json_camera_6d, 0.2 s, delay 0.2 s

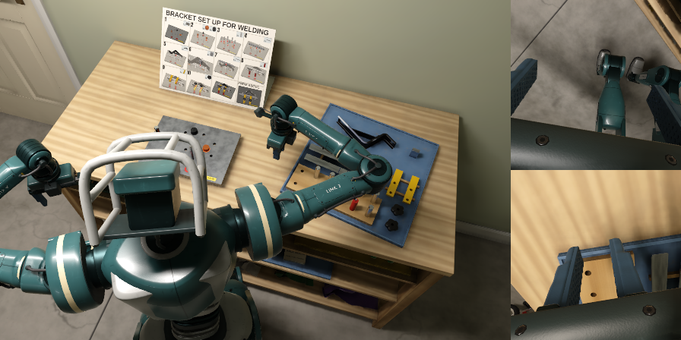R 76 -59 1333, -2 54 84, 42 -76 50, 28. L -543 75 1187, -1 54 84, 96 -24 17, 110. Base. Camera 1200, 1 -54 -84
{"right": {"position": [0.076, -0.059, 1.333], "rotation": [-0.906, -0.365, 0.214, 0.423, -0.756, 0.500], "gripper": 0.028}, "left": {"position": [-0.543, 0.075, 1.187], "rotation": [-0.291, -0.805, 0.517, 0.957, -0.239, 0.166], "gripper": 0.110}, "base": [0.000, 0.000, 0.000]}

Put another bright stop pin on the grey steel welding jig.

{"right": {"position": [0.182, -0.029, 1.322], "rotation": [-0.889, -0.392, 0.236, 0.457, -0.742, 0.490], "gripper": 0.028}, "left": {"position": [-0.543, 0.075, 1.187], "rotation": [-0.291, -0.805, 0.516, 0.957, -0.239, 0.167], "gripper": 0.110}, "base": [0.000, 0.000, 0.000]}
